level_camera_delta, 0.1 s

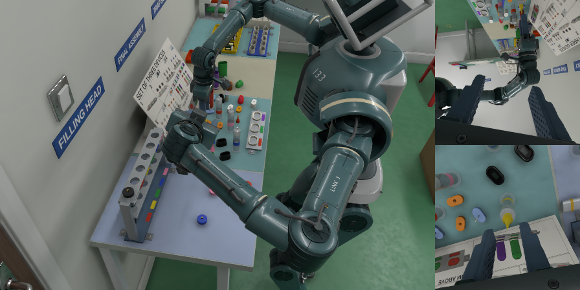R -43 824 1056, 1 100 0, -25 0 -97, 30. L -38 597 727, 17 43 89, -90 -30 31, 54. Base. Camera 991, 0 69 73, 100 0 0

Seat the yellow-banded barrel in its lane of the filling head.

R500500500 L510510540519491470500 B500500500
